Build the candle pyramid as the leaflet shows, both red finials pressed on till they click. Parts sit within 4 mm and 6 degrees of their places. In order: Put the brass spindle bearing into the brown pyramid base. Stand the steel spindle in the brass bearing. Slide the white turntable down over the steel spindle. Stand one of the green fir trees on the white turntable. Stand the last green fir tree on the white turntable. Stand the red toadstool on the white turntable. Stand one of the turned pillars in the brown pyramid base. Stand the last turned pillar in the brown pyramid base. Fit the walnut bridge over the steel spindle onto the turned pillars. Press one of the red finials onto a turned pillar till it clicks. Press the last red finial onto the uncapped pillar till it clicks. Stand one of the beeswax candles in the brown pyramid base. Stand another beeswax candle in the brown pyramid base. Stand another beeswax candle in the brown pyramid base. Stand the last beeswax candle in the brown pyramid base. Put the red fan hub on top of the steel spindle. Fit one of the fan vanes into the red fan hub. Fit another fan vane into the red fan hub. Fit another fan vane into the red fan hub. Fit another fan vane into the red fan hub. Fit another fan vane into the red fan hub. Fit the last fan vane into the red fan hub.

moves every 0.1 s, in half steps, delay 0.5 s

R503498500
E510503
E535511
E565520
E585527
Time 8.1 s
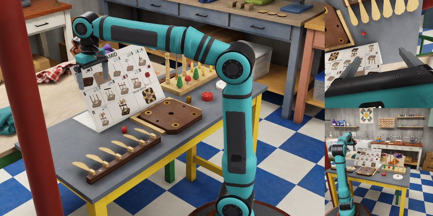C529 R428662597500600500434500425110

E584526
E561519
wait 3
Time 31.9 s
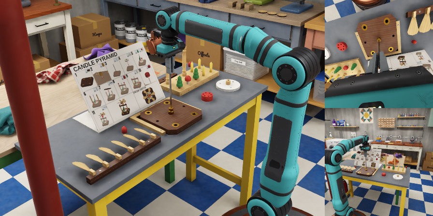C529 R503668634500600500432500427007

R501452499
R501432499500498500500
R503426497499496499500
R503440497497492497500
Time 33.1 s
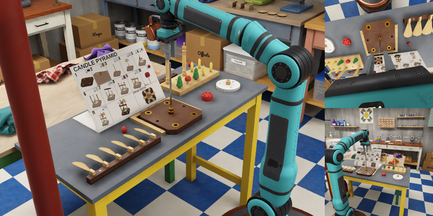C529 R505651635504600497442500418029

R571534559496458484504
R572534560498458486500
R571532562499458486500
R570534562500458484500
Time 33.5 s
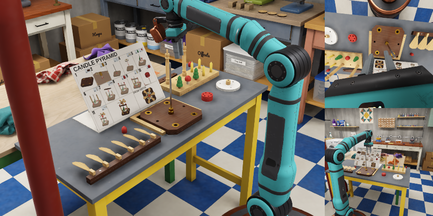C529 R516655645513599496465500406029

R569534563501456484503
R569534563504456484500
R569532564505458484500
R568532565506458485500
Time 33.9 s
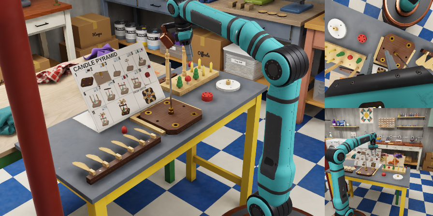C529 R528662656522597498492500400033

R569534564505458485504
R568534565506456485500
R567532565507456485500
R566532564510456487500
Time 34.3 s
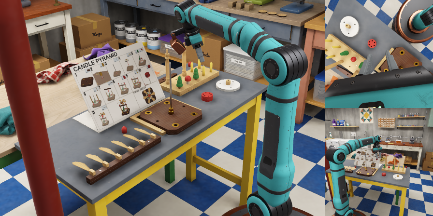C529 R541668668531595506519500402036

R566532565511458488503
R564532564512458488500
R562532565512458489500
R560534563513456490500
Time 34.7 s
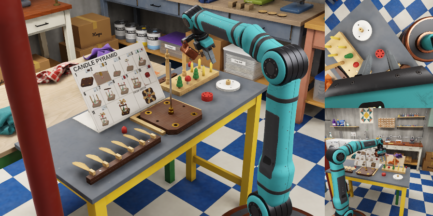C529 R555676682537591519548499412040

R557536559514456491500
R546546550513456490500
R535554541514458491503
R521566529514458492500
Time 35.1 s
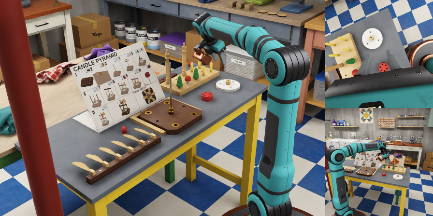C529 R567682694536587534570500428043

R513572520516458495500
R503574510516460496500
R497566503514466496500
R496552500510474498500
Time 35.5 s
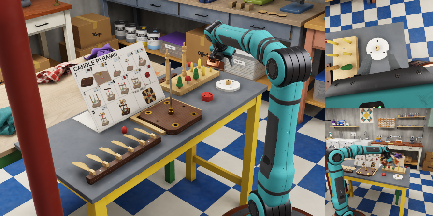C529 R575690703531582548585499447043

R496536499506482500500
R498522499504490501500
R498512499504494499500
R499504496502496500500
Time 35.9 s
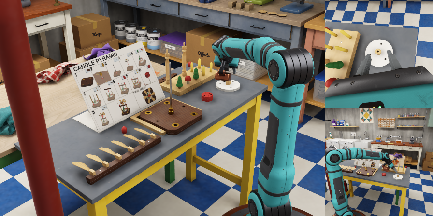C529 R576703706520577561595500469046

hold
hold
R500498498
hold
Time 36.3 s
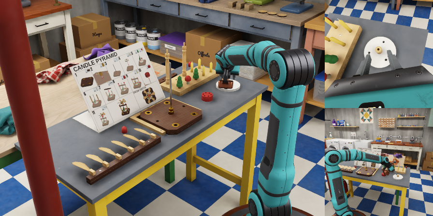C529 R576709707515574565598500478046

R500500500
R502510510
R505522523
R507532531
R507532531
R505526523
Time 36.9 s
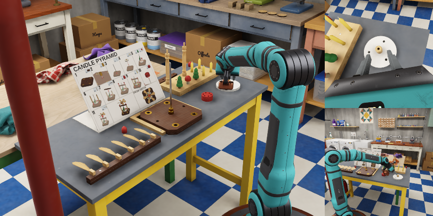C529 R575710706514574565598500479046

R504520518
R502512510
R503506505
R500502502
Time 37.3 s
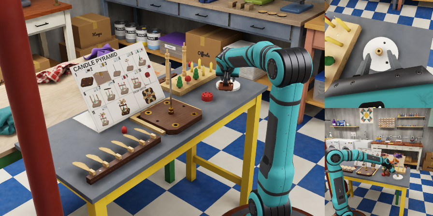C529 R576714711514575565598500479046

hold
R500498498
R502496498500500500460
R502496498500500500460
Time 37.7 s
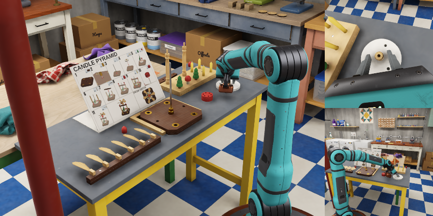C529 R577718714514574565598500479046

R500496498500500500462
hold
R500494498
R502476498
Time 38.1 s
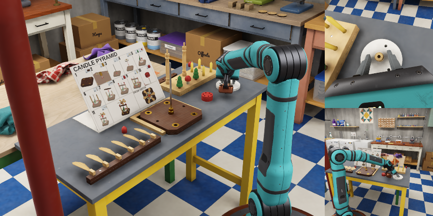C529 R577719715514574565598500479038

R502456498
R499448496
R497450495
R486446483
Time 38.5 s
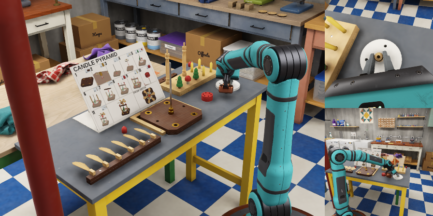C529 R577718715514575565598500479023

R472434467
R454422447
R441416435502498500500
R433416427
